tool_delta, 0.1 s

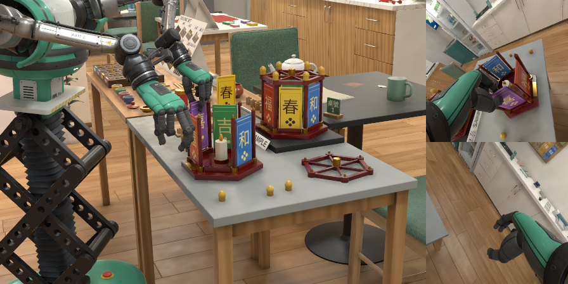R -100 411 1242, 1 100 -1, 77 -2 -64, 50, tips 15 14 124, 24 79 125, 6 80 125, -10 40 66, -22 39 59. L -57 463 1711, 6 100 -4, -80 7 59, 0, tips 16 -38 124, 16 -54 125, 7 -45 64, -10 -43 57, -22 -41 52. Base. Camera 1398, -1 32 95, 100 3 0

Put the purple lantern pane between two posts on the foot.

R500500500500500500501t500499500i500500500m500501500r500500500l500500500 L500500500t501494498i502506498m500500500r500500500l501501501 B500500500
